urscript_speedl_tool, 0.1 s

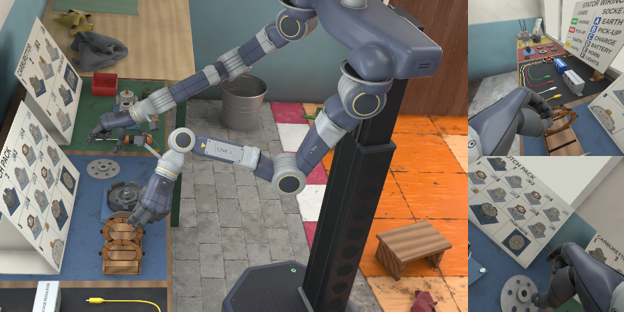R -295 1140 1570, -38 92 -10, -89 -40 -23, 47, tips 15 4 124, 15 89 124, 6 44 74, -10 40 66, -21 39 60. L -149 1084 1185, -51 86 -4, -10 -1 99, 0, tips 15 -41 124, 24 -54 125, 7 -54 125, -10 -41 57, -21 -41 52. Base. Camera 1233, 6 59 81, 99 -10 0

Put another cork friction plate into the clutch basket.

speedl(in_tool([0.000, 0.000, 0.000, 0.00, 0.00, 0.00]), a=5) # right
rq_move(129) # right
set_thumb([0.000, 0.000, 0.000]) # right
set_index([0.000, 0.000, 0.000]) # right
set_middle([0.000, 0.000, 0.000]) # right
set_ring([0.000, 0.000, 0.000]) # right
set_little([0.000, 0.000, 0.000]) # right
speedl(in_tool([0.094, 0.067, -0.180, -0.31, -0.03, -0.39]), a=5) # left
rq_move(255) # left
set_thumb([0.000, 0.000, 0.000]) # left
set_index([0.000, 0.000, 0.000]) # left
set_middle([0.000, 0.000, 0.000]) # left
set_ring([0.000, 0.000, 0.000]) # left
set_little([0.000, 0.000, 0.000]) # left
set_base([0.000, 0.000, 0.00])
